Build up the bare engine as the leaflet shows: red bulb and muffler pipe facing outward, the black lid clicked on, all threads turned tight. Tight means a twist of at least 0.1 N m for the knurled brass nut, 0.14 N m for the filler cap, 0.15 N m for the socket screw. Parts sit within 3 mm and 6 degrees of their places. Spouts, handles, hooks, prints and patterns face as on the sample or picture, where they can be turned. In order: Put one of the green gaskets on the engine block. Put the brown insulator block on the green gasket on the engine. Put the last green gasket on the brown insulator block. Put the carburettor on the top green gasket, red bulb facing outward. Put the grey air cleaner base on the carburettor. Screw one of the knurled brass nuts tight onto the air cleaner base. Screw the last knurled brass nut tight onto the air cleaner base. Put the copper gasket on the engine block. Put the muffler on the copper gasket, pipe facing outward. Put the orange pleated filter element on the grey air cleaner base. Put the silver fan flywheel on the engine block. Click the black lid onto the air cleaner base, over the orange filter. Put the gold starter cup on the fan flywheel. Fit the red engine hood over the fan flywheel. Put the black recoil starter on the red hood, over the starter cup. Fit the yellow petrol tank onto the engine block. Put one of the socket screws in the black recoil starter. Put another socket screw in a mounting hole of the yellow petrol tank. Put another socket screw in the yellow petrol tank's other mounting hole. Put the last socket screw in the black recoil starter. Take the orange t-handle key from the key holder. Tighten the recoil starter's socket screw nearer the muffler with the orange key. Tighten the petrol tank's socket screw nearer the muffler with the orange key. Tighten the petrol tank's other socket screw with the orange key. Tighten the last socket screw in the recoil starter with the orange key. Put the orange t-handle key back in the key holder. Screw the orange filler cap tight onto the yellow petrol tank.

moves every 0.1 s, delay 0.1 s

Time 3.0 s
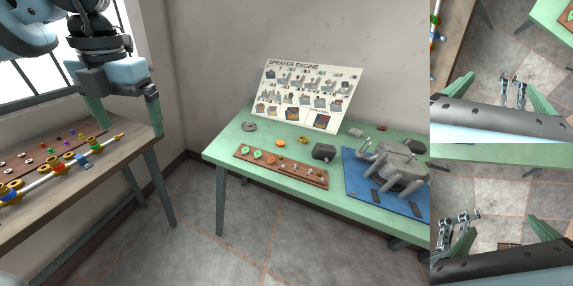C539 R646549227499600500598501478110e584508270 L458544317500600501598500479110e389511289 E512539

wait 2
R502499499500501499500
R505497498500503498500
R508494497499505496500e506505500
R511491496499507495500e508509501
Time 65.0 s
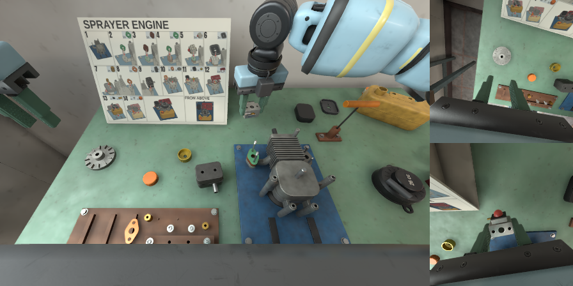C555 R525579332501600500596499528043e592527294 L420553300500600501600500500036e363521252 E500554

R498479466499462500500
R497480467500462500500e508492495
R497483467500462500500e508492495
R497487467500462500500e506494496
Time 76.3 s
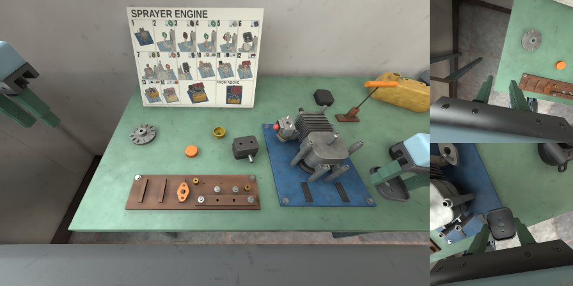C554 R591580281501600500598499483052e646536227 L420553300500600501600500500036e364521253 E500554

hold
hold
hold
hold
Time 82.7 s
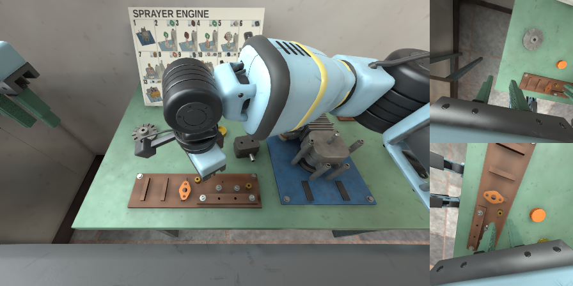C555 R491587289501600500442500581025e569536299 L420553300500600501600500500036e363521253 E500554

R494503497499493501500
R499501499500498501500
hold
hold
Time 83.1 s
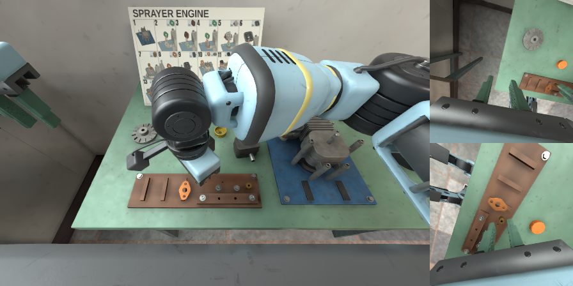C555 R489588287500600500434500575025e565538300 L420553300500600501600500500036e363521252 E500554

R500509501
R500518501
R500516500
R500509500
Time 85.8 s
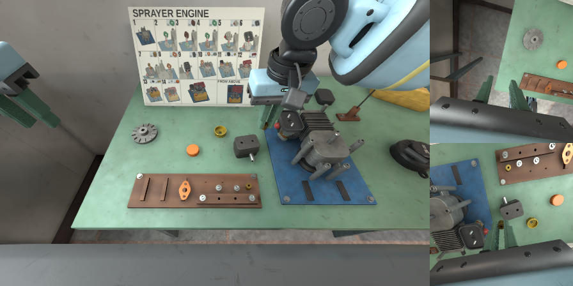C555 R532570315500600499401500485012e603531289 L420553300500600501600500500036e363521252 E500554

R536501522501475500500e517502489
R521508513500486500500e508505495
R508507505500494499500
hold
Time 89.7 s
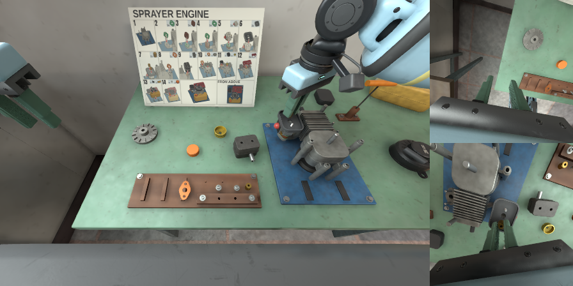C555 R548573325501600500412501452012e611532284 L420554300500600501600500500036e363521253 E500554

R499499500500551501500e501497499
R499499500500552501500
R499499500501552500500
R499499500500550500500
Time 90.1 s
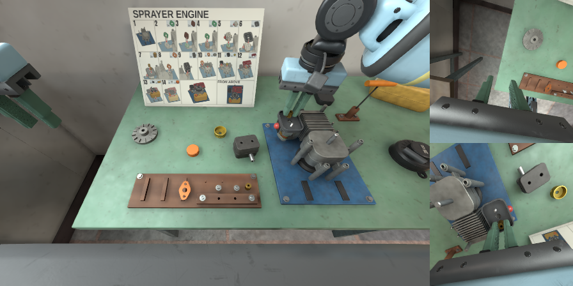C555 R548573325501600500403501526012e611532284 L420554300500600501600500500036e363521253 E500554

R499499500500537501500e501496499
R499499500500524501500
R499499500500519500500
R499499500500518500500
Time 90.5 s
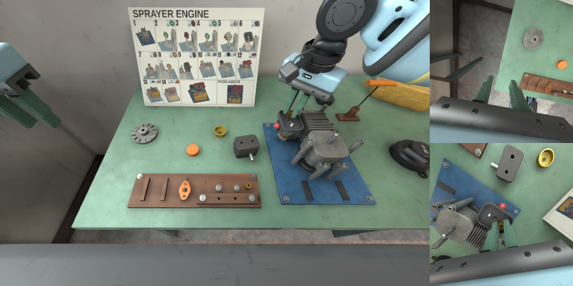C555 R548573325501600500428501570012e611531283 L420554300500600501600500500036e363521253 E500554

R499499500500517500500
R499499500501519500500
R498499500501531501500
R498499501500544501500e501496499
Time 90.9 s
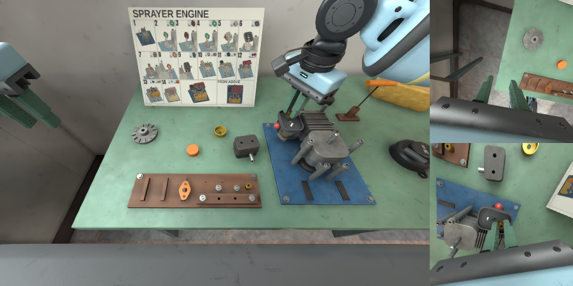C555 R548573325502600500452501588012e611531283 L420554300500600501600500500036e363521252 E500554

R498499501500550501500
R498499501501552500500
R499499501501552501500
R498499501501552501500e501497499
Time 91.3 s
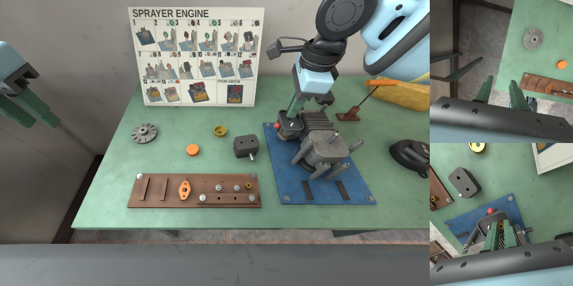C555 R548573325502600500525500597012e611530283 L420553300500600501600500500036e363521253 E500554

R498499501501552501500
R498499501500552501500e501496499
R499499501500552501500
R499499501501552500500
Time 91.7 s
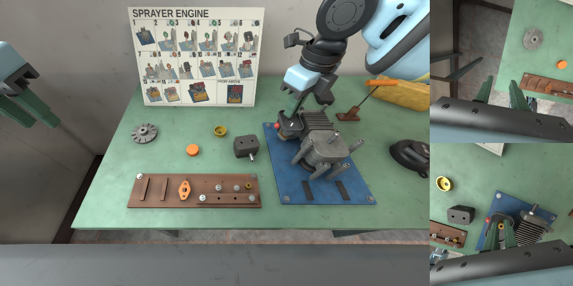C555 R548573325501600499586499551012e611529283 L420553300500600501600500500036e363521253 E500554

R499499502501552500500e500495500
R499499502501549501500
R499499502501537501500
R499499502501525500500
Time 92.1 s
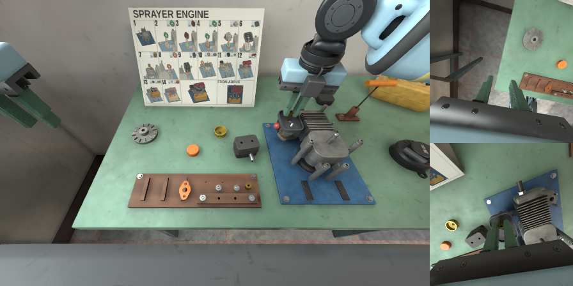C555 R548573325501600500598499480012e612528283 L420554300500600501600500500036e363521253 E500554

R499499502501519500500
R499499502501517501500
R499499502501517501500e500495498
R499499501501520500500
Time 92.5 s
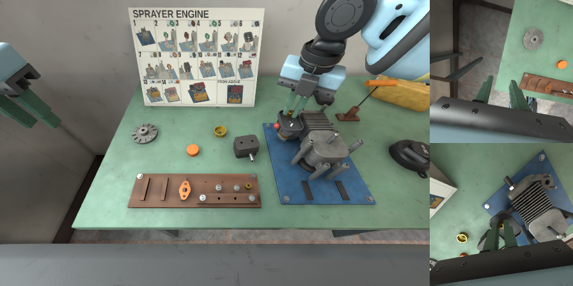C555 R548573325501600500588499453012e612528283 L420554300500600501600500500036e363521253 E500554

R499499501501532500500
R499499501501544501500
R499499501501550501500
R499499501500549501500e500495499
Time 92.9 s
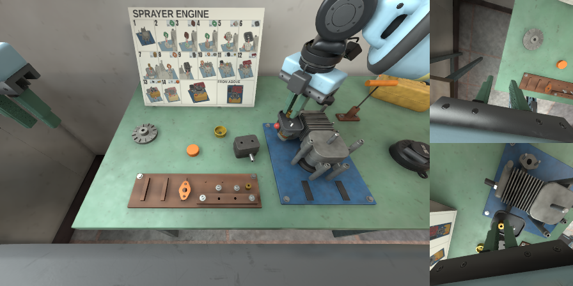C555 R548573325501600500552499414012e612526283 L420554300500600501600500500036e363521253 E500554

R499499501500537500500
R499499501501525500500
R499499501501519500500
R499499501500517501500
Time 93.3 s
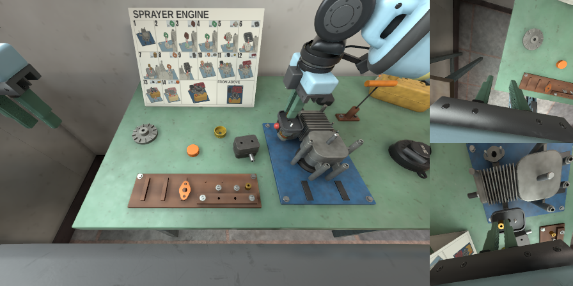C555 R548574325502600500503500400012e611525283 L420554300500600501600500500036e363522253 E500554

R499499501500516501500
R499499501501516500500
R499499501501510500500
hold
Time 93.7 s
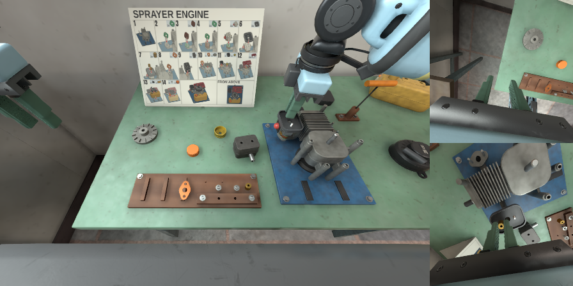C555 R548574325502600500479500402012e611525283 L420554300500600501600500500036e363522253 E500554

hold
R500500500500500500500
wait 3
R500500500500500500510
R500500500500500500506
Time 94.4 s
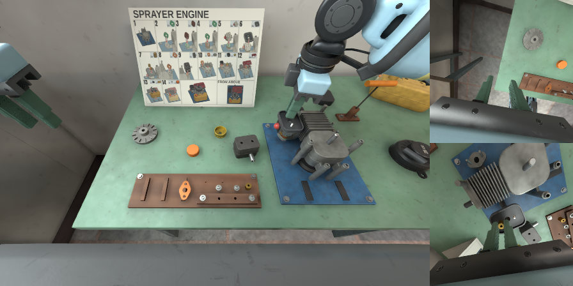C555 R548574325501600500478500402012e612525282 L420554300500600501600500500036e363522253 E500554

hold
hold
R500500500500498500500
R500500500500481500500
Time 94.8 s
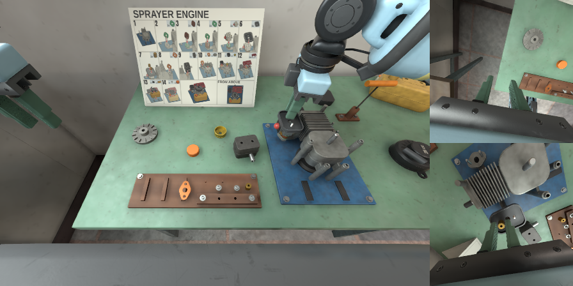C555 R548574325501600500478500402018e612525282 L420554300500600501600500500036e363522253 E500554

R500499501500459500500
R500499501500448500500e499502501
R499499501500446500500
R500500500500446500500
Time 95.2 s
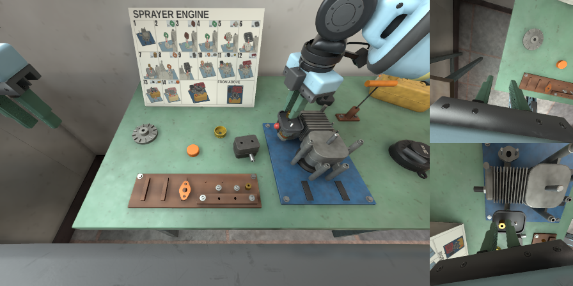C555 R548573326501600500538500407018e612526283 L420554300500600501600500500036e363522253 E500554

R500501500500445499500e500503501
R500500500500445499500
R500499500500445500500
R500500500499446500500e501501500
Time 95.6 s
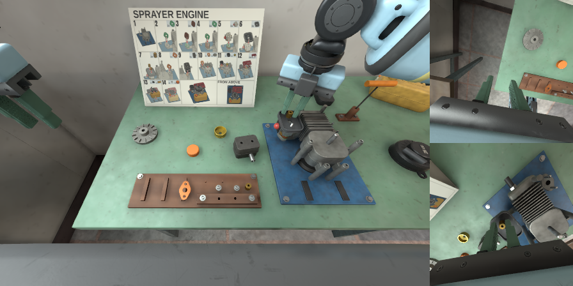C555 R548573326501600500594499465018e612528283 L420554300500600501600500500036e363522253 E500554

R500501500499446499500
R500500500500445499500
R500500500500445500500
R500500499500446500500e500500500
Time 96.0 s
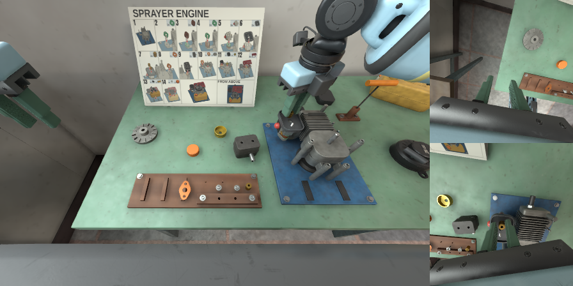C555 R548573326501600500589499545018e611529283 L420553300500600501600500500036e363521252 E500554

R500500500500446500500
R500500500500445500500
R500501500500445499500
R500500500500445499500e500500500
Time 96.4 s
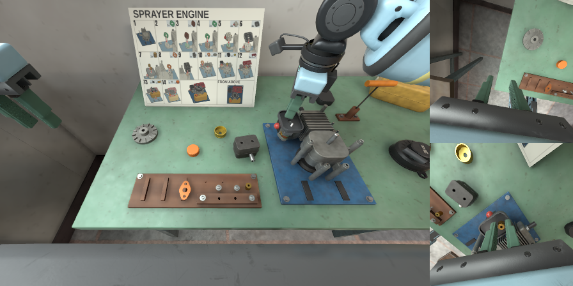C555 R548573325501600500528500596018e612530283 L420554300500600501600500500036e363522253 E500554

R500500500500446500500
R500499500500446500500
R500500500500445499500
R500500500500445500500e500500500
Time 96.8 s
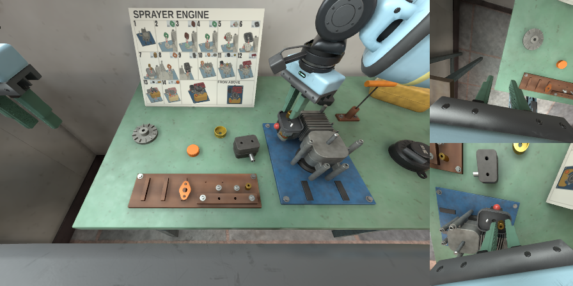C555 R548573326501600500449500586018e611532284 L420554300500600501600500500036e363522253 E500554

R500501500499446500500
R501500500500446499500
R500500500500445500500e500500500
R500500500500445500500
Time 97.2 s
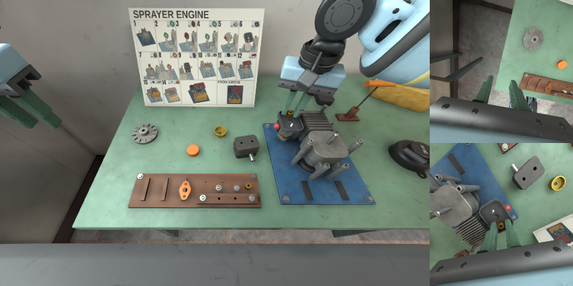C555 R548574325501600500402501521018e611533284 L420554300500600501600500500036e363522253 E500554

R500500500500446500500
R500501500500446500500
R500500500500447500500e500499500
R500500500500464500500
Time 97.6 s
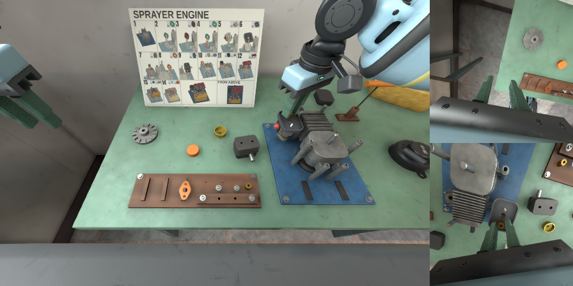C555 R548574326501600500418501442018e611534284 L420554301500600501600500500036e363522253 E500554

R500499500500485500500
hold
R500500500500500500482
hold
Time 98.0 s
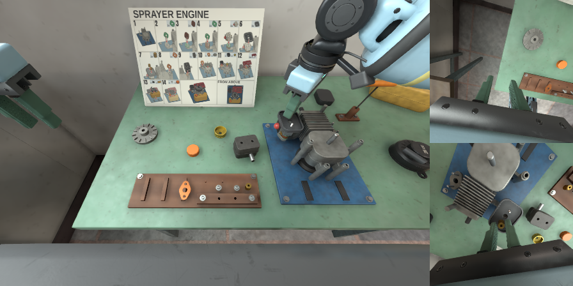C555 R548573325501600500434501425018e611533284 L420554300500600501600500500036e363522253 E500554

hold
hold
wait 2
R500500500500523500500
R500500500500546500500
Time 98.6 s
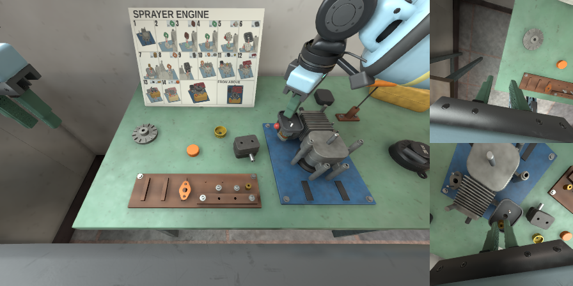C555 R548573325501600500433501425012e611533284 L420554300500600501600500500036e363522253 E500554

R500500500500554500500
R500500500500554500500e500498500
R499500500500555500500
R499500500501555500500e501497499
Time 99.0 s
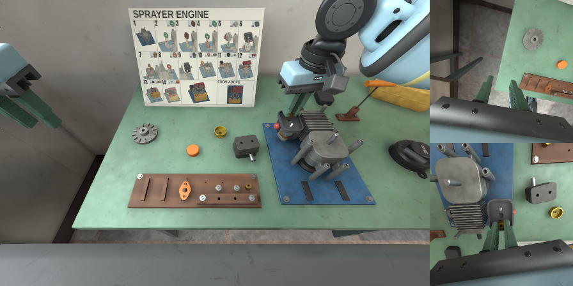C555 R548573326501600500400501490012e611533284 L420554300500600501600500500036e363522253 E500554

R499500500501555500500
R499500500500555501500
R499500500500554501500e501496499
R498500500500554501500
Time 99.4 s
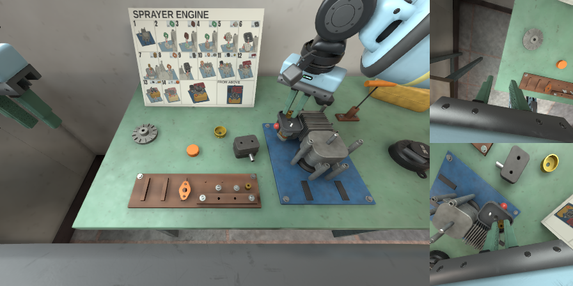C555 R548574326501600500426501567012e611532284 L420554301500600501600500500036e363522253 E500554

R498500500500555500500
R498500500500555500500
R499500501501554501500e501497499
R499500501501554501500
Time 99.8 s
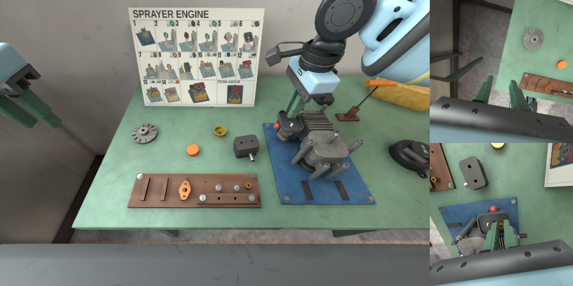C555 R548573325502600500499500600012e611531284 L420554300500600501600500500036e363522253 E500554

R499500501500555501500
R499499501500555500500e501495499
R499499501500555500500
R499499501501555500500
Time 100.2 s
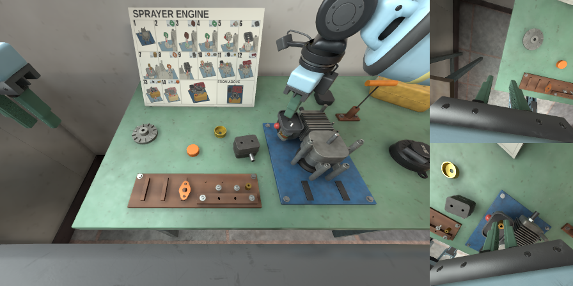C555 R548573325501600500572499569012e611529283 L420553300500600501600500500036e363521253 E500554

R499499501501555500500
R499499501501554501500e502495498
R499499501501554501500
R499499501501555501500
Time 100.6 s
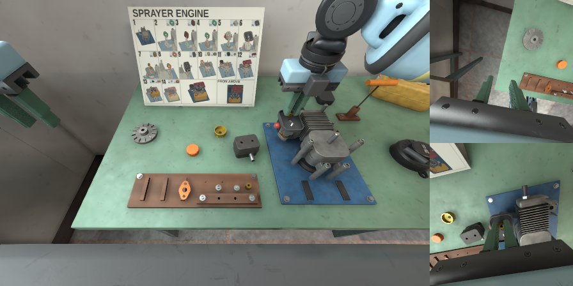C555 R548573325502600500600498494012e611528283 L420553300500600501600500500036e363521253 E500554

R499499501500555500500e500497501
R499499501500555501500
R499499501501555501500e499494499
R499499501501554500500
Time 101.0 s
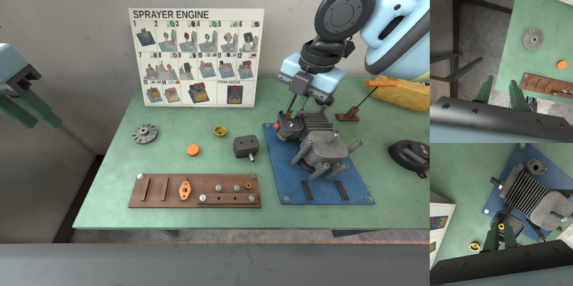C555 R548574325501600499563499422012e612528283 L420554301500600501600500500036e363522253 E500554

R499499501501554500500
R499499501501551500500
R498499501501532501500
R498499501501511501500
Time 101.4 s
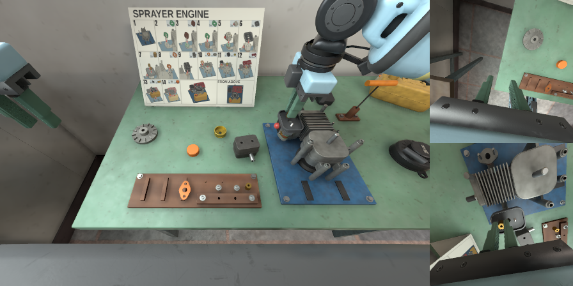C555 R548573325502600499488500401012e612526283 L420554300500600501600500500036e363521253 E500554

hold
R499499501500500500500
hold
hold
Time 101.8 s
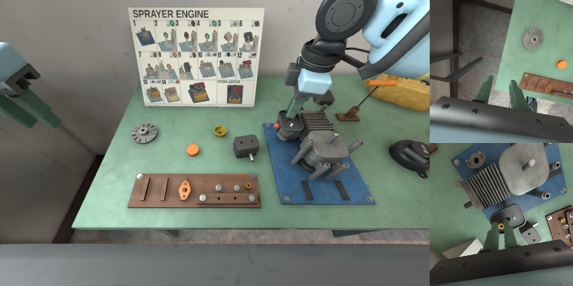C555 R548573325502600499477500403012e612526283 L420554300500600501600500500036e363521253 E500554

R500500500500500500500
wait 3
R500500500500500500510
R500500500500500500506
hold
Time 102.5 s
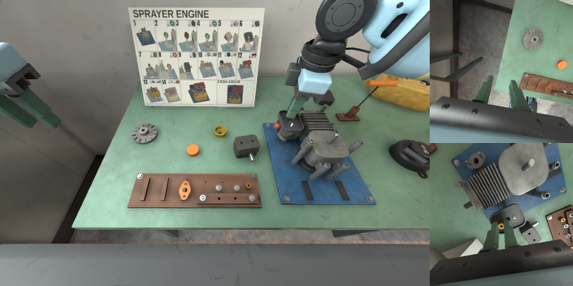C555 R548573325502600499477500403012e612526283 L420554300500600501600500500036e363521253 E500554

hold
R500500500500498500500
R499500501501481500500
R499499501501459500500
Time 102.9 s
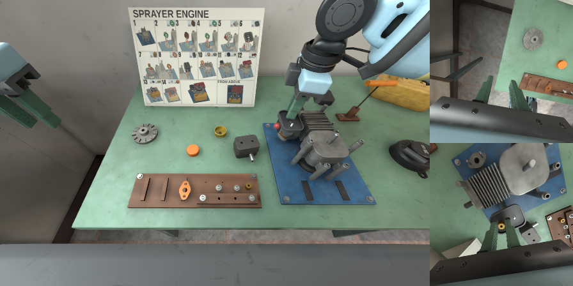C555 R548573325502600500482500402018e612526283 L420554300500600501600500500036e363521253 E500554

R499499500500448500500
R500500500499446500500e500502502
R500500500499445500500
R500500500500445500500
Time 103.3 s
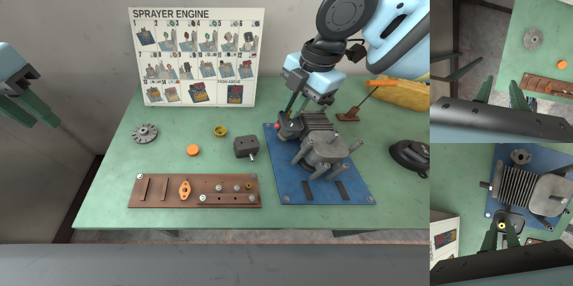C555 R548573325501600500555499417018e612528283 L420554300500600501600500500036e363521253 E500554

R500501500500445499500e499501501
R500500500500446499500
R500500500500446500500
R500501500500445500500e499502501
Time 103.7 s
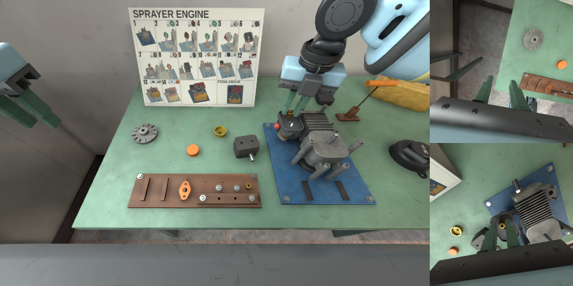C555 R548573325501600500599499484018e611529283 L420554300500600501600500500036e363521253 E500554

R500500500500445500500
R500499500500445500500
R501500500500445499500
R500500500500446499500e500500500
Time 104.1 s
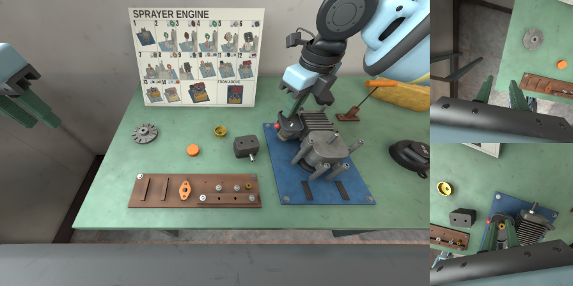C555 R548573325501600500578499562018e612530283 L420554300500600501600500500036e363522253 E500554

R499500500500446500500
R500500500500445500500
R501501500500445499500e499502501
R500500500500446499500
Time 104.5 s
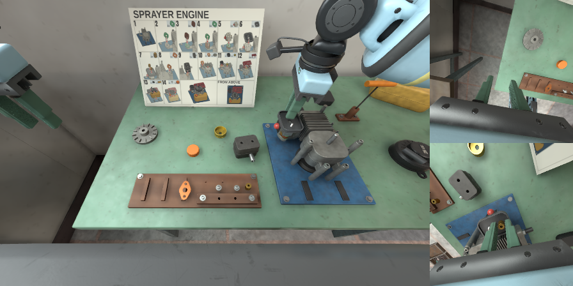C555 R548574326501600500508500600018e612532283 L420554300500600501600500500036e363522253 E500554

R499500500500445500500
R500500500500445500500e500500500
R501500500500446499500
R500500500500446499500
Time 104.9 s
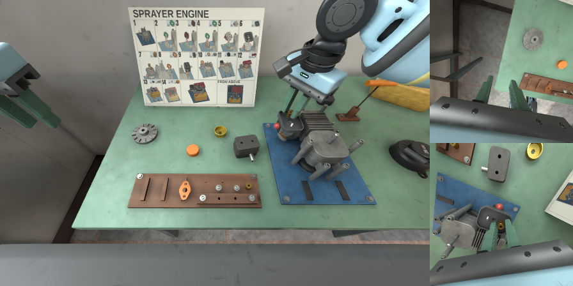C555 R548573325501600500432500574018e611532284 L420554300500600501600500500036e363521252 E500554

R500500500499445500500
R500500500499445500500e500501500
R500500500500445500500
R500500500501445500500
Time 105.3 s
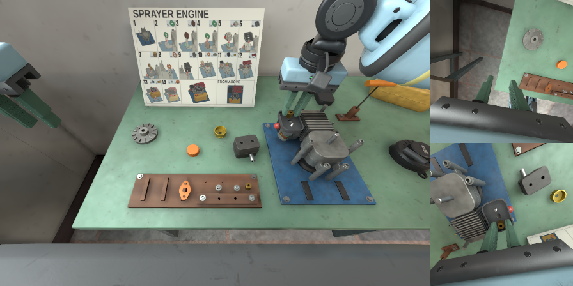C555 R548573325501600500400501500018e611533284 L420554300500600501600500500036e363522253 E500554

R500500500500446500500e500500500
R500500500500447499500
R500501500500464500500
R500502500500485500500
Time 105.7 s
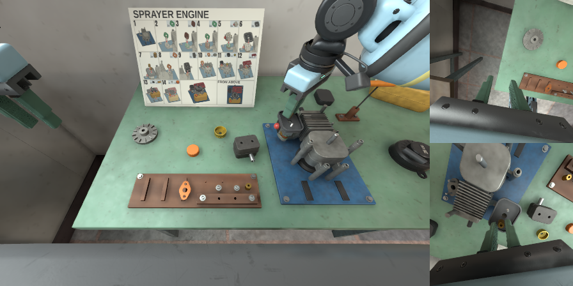C555 R548573326501600500429501430018e611534284 L420554300500600501600500500036e363522253 E500554

hold
hold
R500500500500501500482
hold
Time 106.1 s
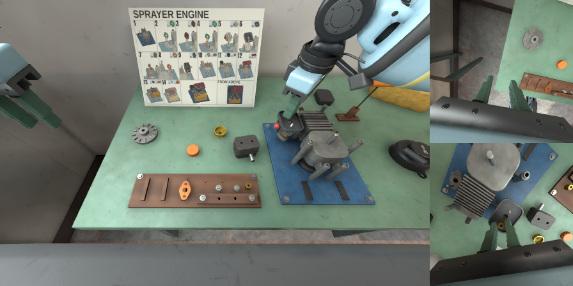C555 R548574326501600500434501425018e611534284 L420554300500600501600500500036e363522253 E500554

hold
hold
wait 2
R500500500500523500500
R500500500500546500500e500497500
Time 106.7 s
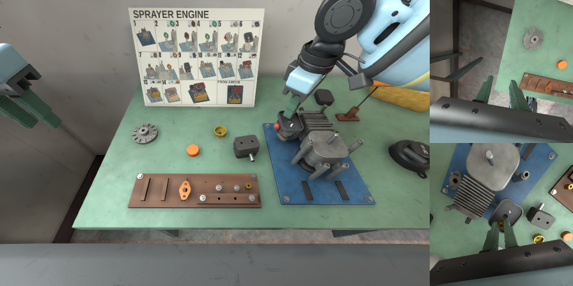C555 R548574326501600500430501428012e611534284 L420554300500600501600500500036e363522253 E500554

R500500500500554501500
R500500500500554501500
R500500499500554500500e501497499
R499500499500554500500
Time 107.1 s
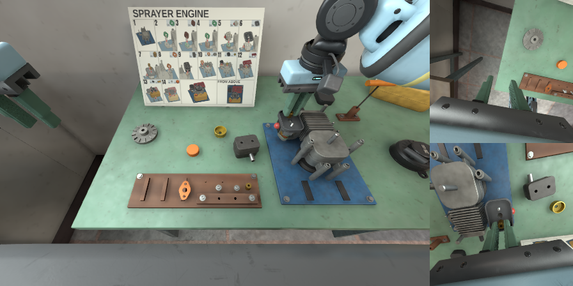C555 R548573326501600500400501501012e611534284 L420553300500600501600500500036e363521252 E500554

R499500499500555500500
R499500500500555500500e500499500
R499500500500554501500
R498500500500554501500e501496499
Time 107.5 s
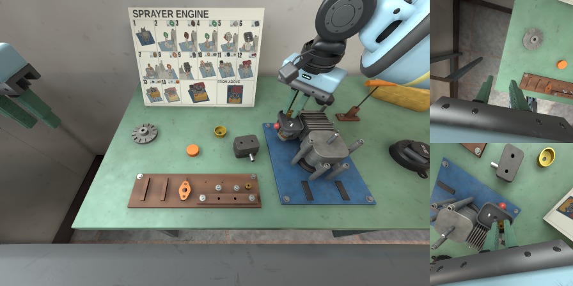C555 R548574326501600500433501574012e611533284 L420554300500600501600500500036e363521253 E500554

R498500500500555500500
R498500500500555500500
R498500500501554501500
R498499501501554501500e501497499
